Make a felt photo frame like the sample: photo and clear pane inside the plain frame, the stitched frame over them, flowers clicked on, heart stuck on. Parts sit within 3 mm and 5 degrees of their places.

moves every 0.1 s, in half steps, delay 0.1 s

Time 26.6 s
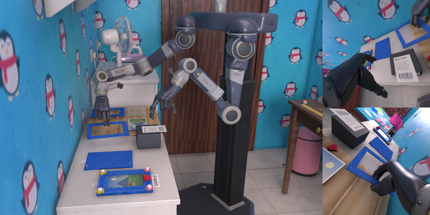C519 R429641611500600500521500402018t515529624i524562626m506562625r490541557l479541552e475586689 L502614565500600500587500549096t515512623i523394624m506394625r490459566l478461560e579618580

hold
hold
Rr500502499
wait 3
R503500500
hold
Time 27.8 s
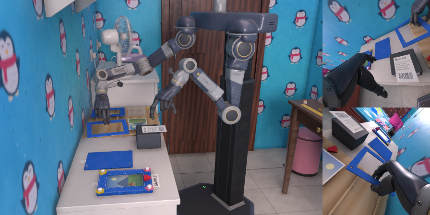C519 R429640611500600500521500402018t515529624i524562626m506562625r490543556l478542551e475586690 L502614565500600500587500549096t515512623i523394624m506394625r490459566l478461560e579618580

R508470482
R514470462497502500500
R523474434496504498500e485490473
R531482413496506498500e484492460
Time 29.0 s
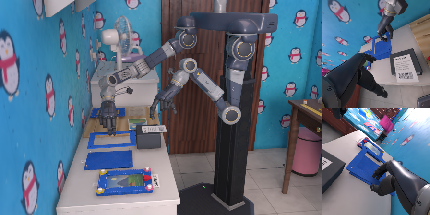C519 R445638560502600491509491401018t515529624i524562626m506562625r490543556l478542551e472584661 L502614565500600500587500549096t515512623i523394624m506394625r490459566l478461560e579619580

R511550473497502500500
R504536493497502500500
R501518501
hold
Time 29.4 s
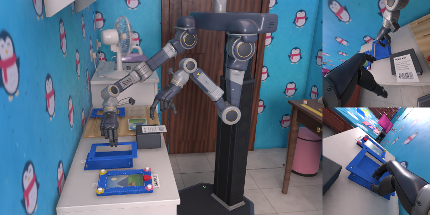C519 R447646557502599489508489401018t515529624i524562626m506562625r490543556l478542551e475587656 L502614565500600500587500549096t515512623i523394624m506394625r490459566l478461560e579619580

hold
Rt502515496i499492498m499493497
hold
hold
hold
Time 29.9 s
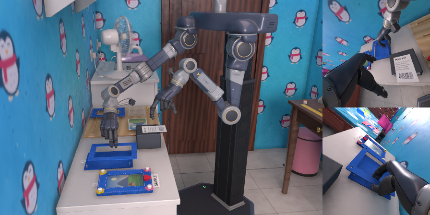C519 R447646557501599489508489401018t515529624i524562626m506562625r490543556l478542551e475587656 L502614565500600500587500549096t515512623i523394624m506394625r490459566l478461560e579619580

R501496504
hold
R501498501
hold
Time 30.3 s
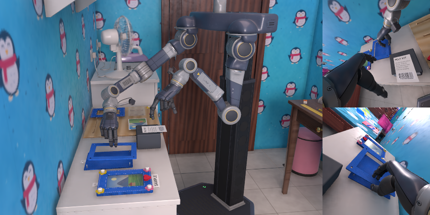C519 R446646557501599489508489401018t515529624i524562626m506562625r490543556l478542551e475587656 L502614565500600500587500549096t515512623i523394624m506394625r490459566l478461560e579619580

hold
R492502500499498499500
R480508499496498498500
R477514499494498497500
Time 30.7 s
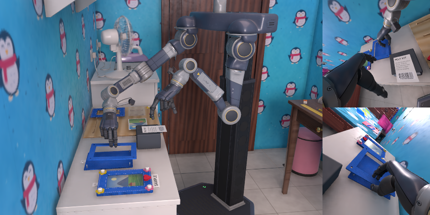C519 R445647557502599488509488401018t515529624i524562626m506562625r490543556l478542551e475587654 L502614565500600500587500549096t515512623i523394624m506394625r490459566l478461560e579619580

R482516501494498497500
R491512503
R500510503
R503510500
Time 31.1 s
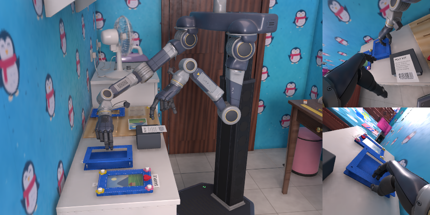C519 R441650556504599485509485402018t515529624i524562626m506562625r490543556l478542551e477587652 L502614565500600500587500549096t515512623i523394624m506394625r490459566l478461560e579619580

R503508500
R501508501
R501508501
R503504500503498500500
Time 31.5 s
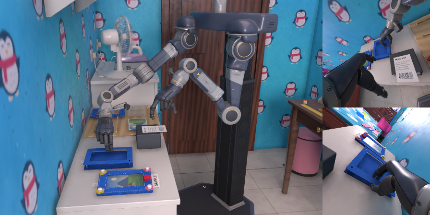C519 R441652556504599485509485402018t515529624i524562626m506562625r490543556l478542551e477587650 L502614565500600500587500549096t515512623i523394624m506394625r490459566l478461560e579619580

R503502500506498500500
R503500500510500502500
R503502500511500503500
R503500500507500502500
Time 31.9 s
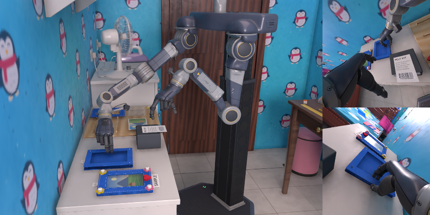C519 R442653556503600491510491401018t515529624i524562626m506562625r490543556l478542551e477585647 L502614565500600500587500549096t515512623i523394624m506394625r490459566l478461560e579619580

R503498500
hold
hold
Rt501508498i500496499m500497499 L488504511500502500500t500492501i501511501m500508500
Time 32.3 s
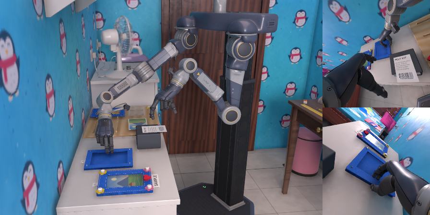C519 R442654556503600493510493401018t515529624i524562626m506562625r490543556l478542551e477585646 L502614565500600500587500549096t515512623i523394624m506394625r490459566l478461560e579619580

R501500501t501500500i500499500m500499500 L473510520500504500500t500488501i501515501m500512500
Rt500498500i500502500m500502500 L450516534500508500500t500488501i500513500m500512500
R501496501t500497500i499503500m500503500 L431524549500512500500t500488500i500511500m500512500
R503482503t500497500i500504500m500504500 L419528557500516500500t500487500i500512500m500512500
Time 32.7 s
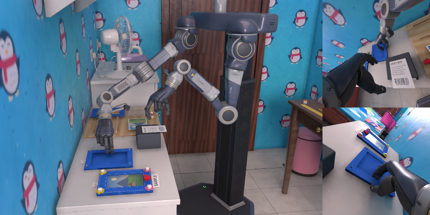C519 R441653556503600493510493401024t515526625i524564626m506565625r490543556l478542551e477585646 L490619574501600500590499543070t515496624i524413625m506410625r490459566l478461560e573618580

R503466509t500495500i500508500m500506500r500499502l500499501 L415530561500518503500t500487500i500513500m500512500
R509456530497504503500t500497500i500506499r500497503l501497503e481504562 L422532563500520503500t500488500i500512500m500512500
R517452553493506504500t500502500i500500499m501500500r500498506l500498505e483516599 L432532565501520501500t500489500i500511500m500512500
R525462579487508504500t500504500r500499504 L441534575501520501500t500490500i500505500m500511500
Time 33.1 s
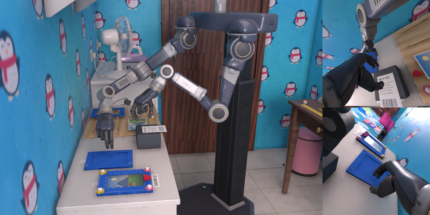C519 R443645562501600490508490401031t515523625i524570625m506569625r490540559l479539554e474586660 L474625585501600500595499531043t515483624i524427625m506423625r490459566l478461560e564615581

R530474596484510507500l500500502 L455540586500520503500t500493500i500504500m500505500
R535484607480514508500m500499500r500500502l501500502 L475546595500522503500t500497500m500504500
R535492610479516509500e591566626 L494548599501520501500t500501500m500501500
R535496604479516509500r500500502e615566601 L507548589501516501500t500496499i500504499m500504499r500500499l500500499
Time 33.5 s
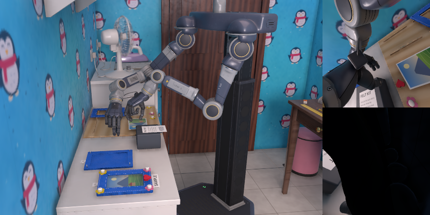C519 R450641587492596474497474403026t515527625i524567625m507567625r490541563l479539557e487599689 L468636608500600500599500515032t515477624i524431625m506430625r490459566l478461560e561615583

R533498596479514509500r500500502l500500502e645572561 L511548572501512501500t500499500i499500500m501500500l501500500
R526498580481512509500r500500502e652570516 L510542551500508500500t500499500i500499500
R518498554487508507500r500500502l500500502e615548488 L504526518
R515500536493506504500e580530480 L496512493m499498500
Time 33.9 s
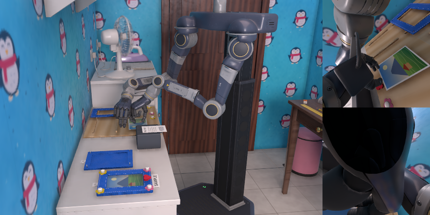C519 R453641600485592464491463408023t514529624i524567625m507567625r490540565l479539559e515613696 L470643620499600498600501507029t515476624i524431625m507432625r490460566l479461560e563615585

R513500531493504504500t501497500e573522475 L492508480r500500501
R516498534491504505500t502496500e580522465 L491510473m499498500
R519498537491504508500t502494500 L488510467
R517496539488504511500t503493501e594524433 L486508461m499497501
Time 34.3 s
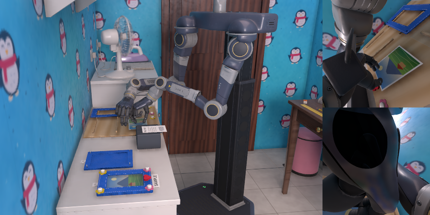C519 R455640605483591463487461409020t513532623i524567625m507567625r490541566l479539560e525616692 L472646623495600494600505503030t515476624i524431625m507431625r490460566l479461560e565615585

R513498540487504512500t504491501e608526367 L480504456r499501500
R502500496500500500500t505490501e491498505 L500498497500500500500m499498501
Rt505490501e446486551 Lm499499500
Rt506494501
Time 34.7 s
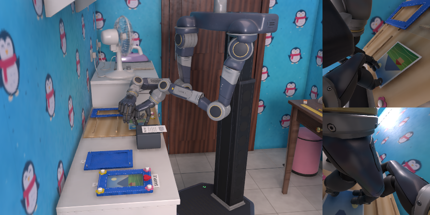C519 R456640606485592465488463408029t516523624i524567625m507567625r490541566l479539560e526616691 L473646624490599490599510500031t515476624i524430625m506430626r490460567l479461560e567616585

Rt502498500 L494496497r500499500
Rt500502500 Lm501500500
R498498504t499504500 L507492490504498496500
R487494512500500503500t499504500 L512490483506496497500m500501500
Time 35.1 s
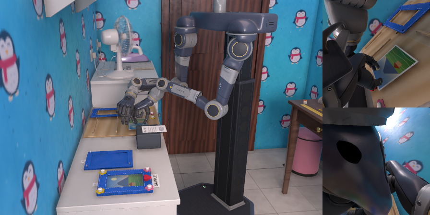C519 R454640606483591463487461409027t516525625i524567625m507567625r490541566l479539560e527616691 L473646623494600494600506502031t515476624i524430625m507430626r490460567l479461560e565616585

R472492532t499503500 L513492476504494496500
R463488554 L515494475504496496500
R468488574496502501500t499501500 L509492475506496495500
R482492586493504504500t499500500 L501494475506494495500
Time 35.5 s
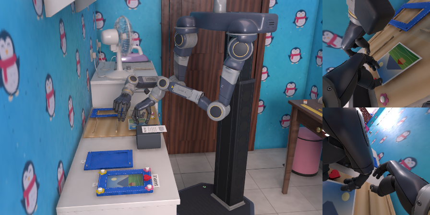C519 R447638619482590462486459410025t515527625i524567625m507567625r490541566l479539560e524615695 L475645618498600497600502506030t515476624i524430625m506430626r490460567l479461560e568617584

R499496592487508507500 L492498480506494495500
R512498594480512511500e578524402 L483504488506494495500
R522498584477514514500e565522345 L480506497504494496500
R536504570478514512500 L482506504504496499500
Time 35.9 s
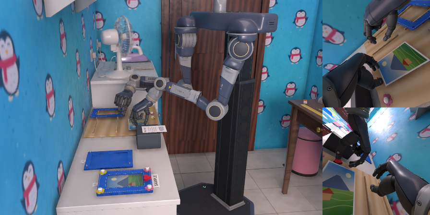C519 R449637638470581451482444419025t515527624i524567625m507567625r490541566l479539560e539619675 L471646616502600501599498510030t515476624i524430625m506430626r490460567l479461560e565615584

R548510562480514511500 L487508507504498499500
R558510561477514511500e517488416 L494504505
R570514560477514511500e517486442
R573524554481510509500e515490464
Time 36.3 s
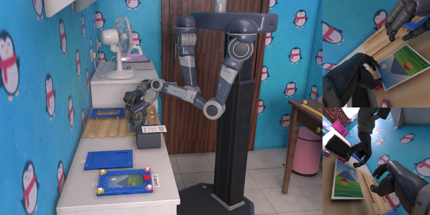C519 R459638650458570443480431431025t515527624i524567625m507567625r490541566l479539560e543616654 L469647617502600503599497511030t515476624i524430625m506430626r490460567l479461560e563615585

R567532544487506507500e510494485
R545534524493504501500e510498499
R522530506e511500506
R510518499e507502507
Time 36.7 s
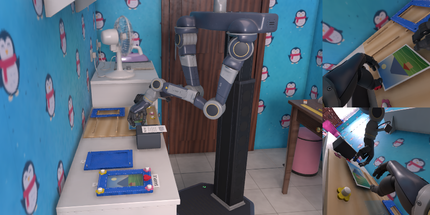C519 R469645656453565440479426436025t515527624i524567625m507567625r490541566l479539560e545615652 L469647617502600503599497511030t515476624i524430625m506430626r490460567l479461560e563615585

hold
R503500500
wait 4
R503500497
hold
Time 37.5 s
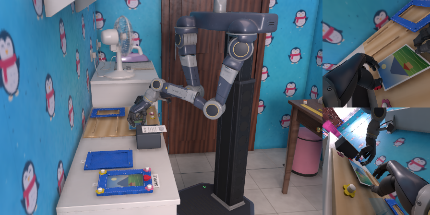C519 R469646656454565440479426436025t515527624i524567625m507567625r490541566l479539560e546616653 L469647617502600503599497511030t515476624i524430625m506430626r490460567l479461560e563615585

hold
hold
R499494501500496500500 L504506502497498503500
R496488501501492499500 L506514503494498505500
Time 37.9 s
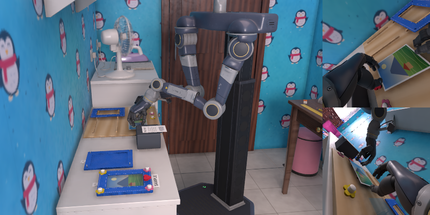C519 R469645656455565439480426435025t515527624i524567625m507567625r490541566l479539560e545616653 L470648617501600501599499512030t515476624i524430625m506430626r490460567l479461560e563615585

L504516502
L503512500
R503498500 L501510499
L501508499
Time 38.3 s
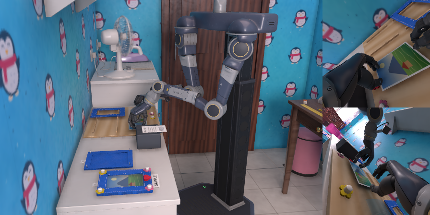C519 R468645656456566439481427435025t515527624i524567625m507567625r490541566l479539560e545616655 L470650618500600500599500512030t515476624i524431625m506430626r490460567l479461560e564615584

L501506499
R501498499 L503504500
R499498490
R496500482e513498502
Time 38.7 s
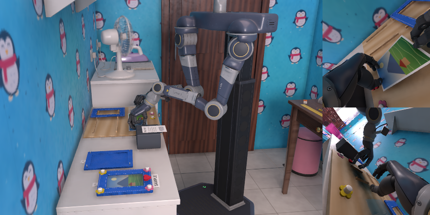C519 R468644654456566439481427435025t515527624i524567625m507567625r490541566l479539560e545616654 L470651618500600500599500512030t515476624i524431625m506430626r490460567l479461560e564615584

R496502476
R496500476t500504500i500496500m500496500
R495500477t500505500m500495500
R498502480t500505500i500495500m500495500
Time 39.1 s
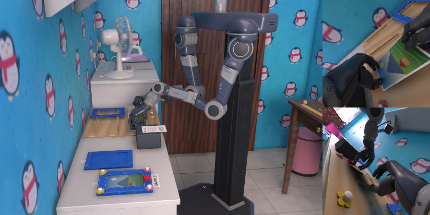C519 R467645650456566439481427435019t515530625i524564625m507564625r490541566l479539560e548615654 L470651618500600500599500512030t515476624i524431625m506430626r490460567l479461560e564615584

R500502489t500505500i500495500m500495500
Rt500505500i500495500m500495500 Li500499501
Rt500505500i500495500m500495500
Rt500505500i500495500m500494500
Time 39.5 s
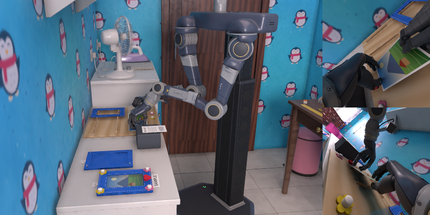C519 R467645648456566439481427435006t515536625i524558625m507557626r490541566l479539560e548615653 L470651618500600500599500512030t515476624i524431626m506430626r490460567l479461560e564615584

Rt500505500i500495500m500494500
Rt500505500i500495500m500494500 Li500499500
Rt500502499m500498499
Rt501508497i499498499m499496497l500500499
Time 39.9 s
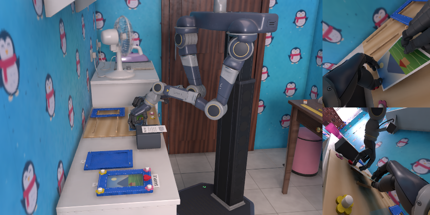C519 R467645649456566439481427435002t515537625i525554626m507555626r490541566l479539560e548615653 L470651618500600500599500512030t515476624i523431626m506430626r490460567l479461560e564615584

Rt501514495i498496498m499494496r500500497l500500497
Rt501516494i498494497m499492496l501500497
Rr500500497
Rm499491496r500500497l501501498
Rl501501498 Li501499500
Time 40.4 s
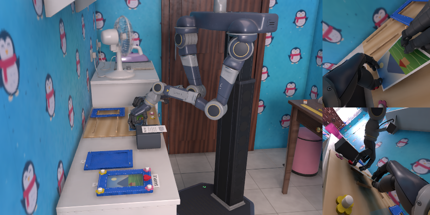C519 R467645648456565438481426435000t515540624i524554625m506555626r490540562l479539557e548615654 L470651618500600500599500512030t515476624i523431626m506430626r490460567l479461560e564615584

Rr500500497l500500498
Rr500500497l500500498
R501500501
Rr499501497l500501498
Li500499500
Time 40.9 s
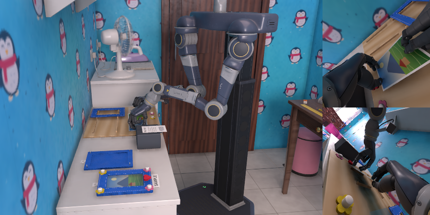C519 R467645648456565438481426435000t515540624i524554625m506555626r490541558l479540553e548615654 L470651618500600500599500512030t515476624i524430625m506430626r490460567l479461560e564615584

hold
Rt502513496r500501499l500501499
L503492497
L503476494
Ri498493497r500502499 L503452480
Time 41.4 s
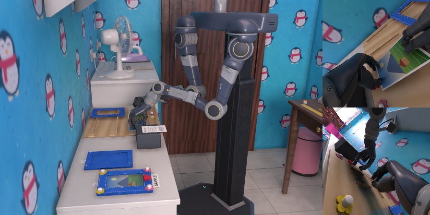C519 R467645649456565438481426435000t515540624i524555625m506554626r490542556l478542551e548615654 L470649617500600500599500512031t515476624i524430625m506430626r490460567l479461560e564615584

L505430462i500501500
R501494499 L510424444499498501500
R502486496 L518430428497496503500
R503476492 L528444416498496504500
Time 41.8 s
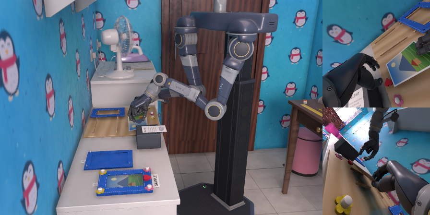C519 R466643648456566439481426435000t516540624i523555625m506553625r490543556l478542551e548615653 L472632603498600499599502514030t515476624i524431625m506430626r490460567l479461560e565616583

R505464487 L534460408498494504500
R505452485t500512495i499492497m500495497 L541476404497494506500
R505442485 L545488402497492506500
R505438487 L547492404497492506500
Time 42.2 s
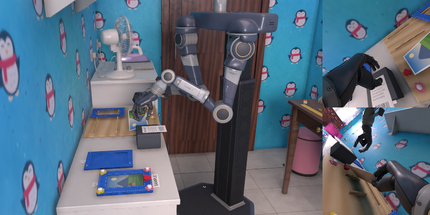C519 R467634645456566439481427435000t515541624i524554625m506552625r490543556l478542551e551614651 L480628585495600498598506518030t515476624i524431625m506430626r490460567l479461560e574618580

R503438492 L545494402496492507500
R502446496 L545494402497492508500
R503458497 L547494404497490508500
R503474500 L547494404496490507500
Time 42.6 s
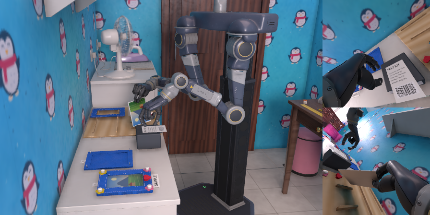C519 R467622644456566439481427434000t515542623i524554625m506553625r490543556l478542551e552614650 L490626560488599495596513525030t515476624i524431625m506430626r490460567l479461560e586619581

R503488500 L545496405496490507500
L545496405497490508500
L547496404497490508500
L548494405497490508500
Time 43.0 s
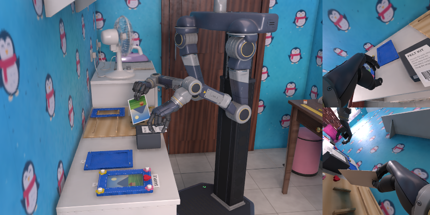C519 R467621644456566439481427435000t515542623i524554625m506553625r490543556l478542551e552614650 L499626542483598492593518531030t515476624i524431625m506430626r490460567l479461560e591619583

R501500501 L552494407497490508500
L560494413495490510500
L570496420495490510500
L580496430497490508500
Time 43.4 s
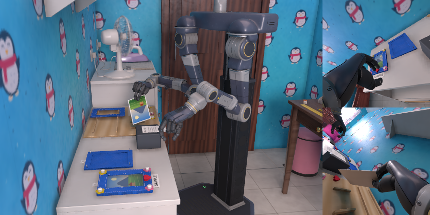C519 R467622644456566439481427435000t515542623i524554625m506553625r490543556l478542551e552614650 L513624520477596487589526538030t515476624i524431625m506430626r490460567l479461560e592618586

L588496439496490507500
L593496447496490507500
L597498455497490508500
Rt500510497m500494497 L599498459497490508500
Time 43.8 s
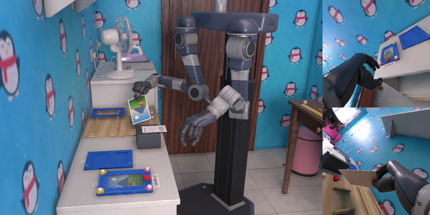C519 R467622644456566439481427435000t515542623i524554625m506553625r490543556l478542551e552614650 L531624510472595484585532543030t515476624i524431625m506430626r490460567l479461560e593618590

L602498462498490507500
L602498462497492506500
L600498460497492506500
L600498460497492506500
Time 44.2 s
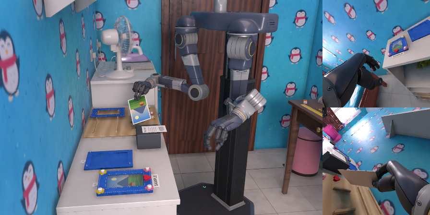C519 R467622644456566439481427435000t515541624i524553625m507553625r490543556l478542551e552614650 L553623501469593479580538547030t515476624i524431625m506430626r490460567l479461560e589618589

L600498460498494507500
L597498463498494504500
L593496464498494504500
L579496470
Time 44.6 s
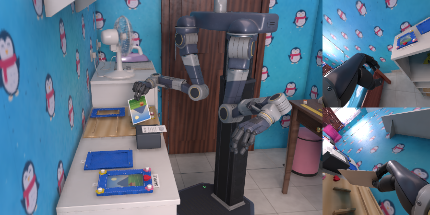C519 R467622644456566439481427435000t515541624i524553625m507553625r490543556l478542551e552614650 L576623491465591476575542551030t515476624i524431625m506430626r490460567l479461560e579618574

L557498479500498500500
L531498490500498500500
L511498497
hold
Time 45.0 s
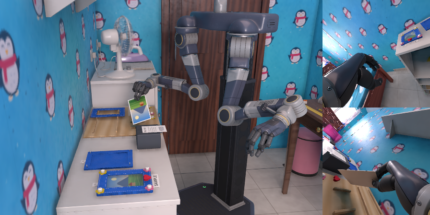C519 R467621644456566439481427435000t515541624i524553625m507553625r490543556l478542551e552614650 L582623489465590476574543551030t515476624i524431625m506430626r490460567l479461560e577617565

hold
hold
hold
L501500504
hold
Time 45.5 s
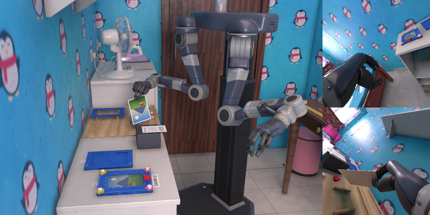C519 R467621644456566439481427435000t515541624i524553625m507553625r490543556l478542551e552614650 L581623489465591476575542551030t515476624i524431625m506430626r490460567l479461560e577617565

hold
hold
R501490501
R501478501
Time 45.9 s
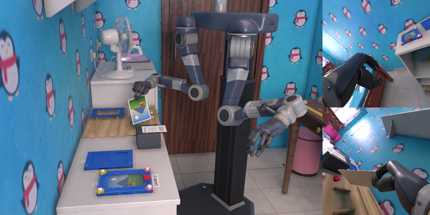C519 R467621644456566439481427435000t515541624i524553625m507553625r490543556l478542551e552614651 L581623489465591476575542551030t515476624i524431625m506430626r490460567l479461560e577617566

R500474503
R500480503
R501488501
hold
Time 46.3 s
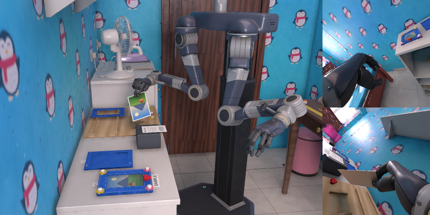C519 R467616644456566439481427435000t515541624i524553625m507553625r490543556l478542551e551614651 L581623489465591476575543551030t515476624i524431625m506430626r490460567l479461560e577617566

hold
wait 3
R500500506
hold
hold
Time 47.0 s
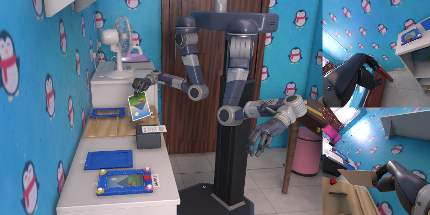C519 R467617644456566439481427435000t515541624i524553625m507553625r490543556l478542551e551614651 L581623489465591476575543551030t515476624i524431625m506430626r490460567l479461560e577617566

hold
B500502498
B500506490
B500513479
B501521468
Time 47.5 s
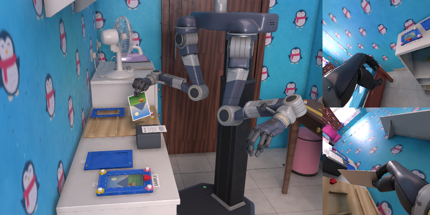C519 R468617645455566440479427435000t515541624i524553625m507553625r490543556l478542551e553614650 L579623488465590476576543550030t515476624i524431625m506430626r490460567l479461560e576617563

B502528458
B502533449
B502538441
B503542434
